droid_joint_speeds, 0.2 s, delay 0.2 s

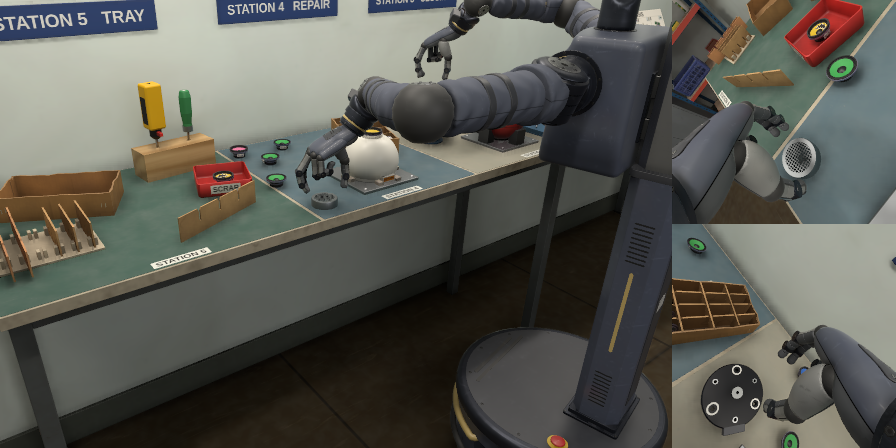R joints 107 42 -91 109 73 -76 62, 551 -119 191, 0 0 -100, 99 16 0, 57, tips 15 10 125, 24 83 126, 6 83 125, -10 40 66, -21 39 60. L joints 108 82 -116 124 51 -87 101, 448 436 50, 0 0 -100, -57 -82 0, 69, tips 15 -5 124, 24 -89 126, 6 -89 125, -10 -40 66, -22 -40 59. Torso joints 578. Base. Camera -340 1268 522, 60 -66 -45, -74 -67 1

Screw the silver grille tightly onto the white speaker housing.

[0.00, -0.01, 0.00, 0.00, 0.00, 0.00, 0.00, 0.40, 0.000, 0.000, 0.000, 0.000, 0.000, 0.000, 0.000, 0.000, 0.000, 0.000, 0.000, 0.000, 0.000, 0.000, 0.000, -0.06, -0.01, -0.02, -0.02, -0.05, 0.05, 0.03, 0.28, 0.000, 0.000, 0.000, 0.000, 0.000, 0.000, 0.000, 0.000, 0.000, 0.000, 0.000, 0.000, 0.000, 0.000, 0.000, 0.000, 0.000, 0.000, 0.00]
